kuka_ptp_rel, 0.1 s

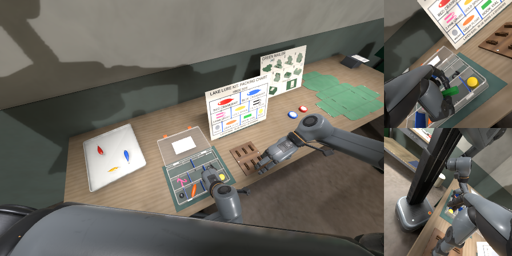R joints 33 84 -66 92 -54 73 59, 376 -300 155, -6 5 -100, -50 86 7, 96, tips 17 -13 122, 29 105 124, 6 107 125, -13 40 66. L joints -14 -1 -68 95 -50 -89 90, 306 -64 55, 1 0 -100, -90 -44 0, 6, tips 18 -30 107, 25 -59 108, 6 -45 65, -13 -42 58. Torso joints 803. Base. Head 6 54. Camera 123 7 728, 58 6 -81, 10 -99 0

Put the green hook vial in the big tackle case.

L: GRIP(0.0)
